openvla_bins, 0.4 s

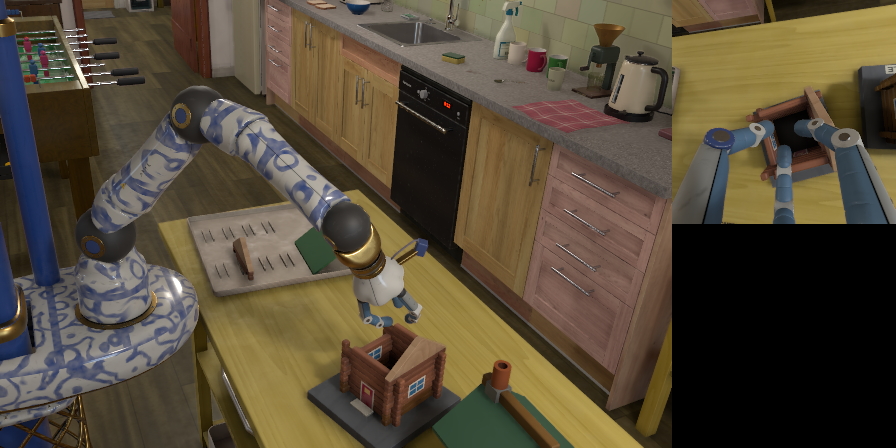R 109 157 1196, 37 61 70, -7 77 -63, 28, tips 0 -22 146, 19 11 146, -19 11 146. Base. Camera 900, 4 -88 -47

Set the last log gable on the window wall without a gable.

91 108 176 115 78 98 49 128 128 128 128 128 128 128 128 128 128 128 128
